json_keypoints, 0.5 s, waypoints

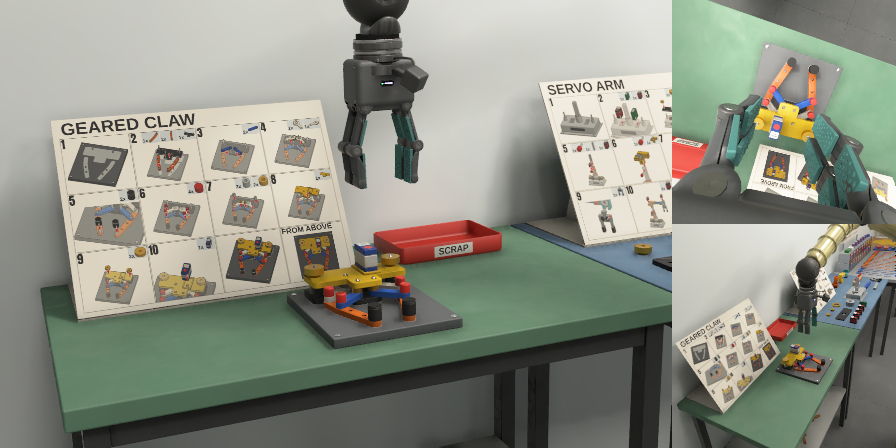R 780 -95 960, 0 0 -100, 51 86 0, 60. Base. Camera 55 869 1188, 62 -74 -24, -77 -63 -4
{"arm": {"points": [780.0, -95.2, 1079.9, 759.5, -129.1, 959.9, 800.1, -60.6, 960.0]}, "base": [0.0, 0.0, 0.000]}

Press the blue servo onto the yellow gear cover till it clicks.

{"done": true}
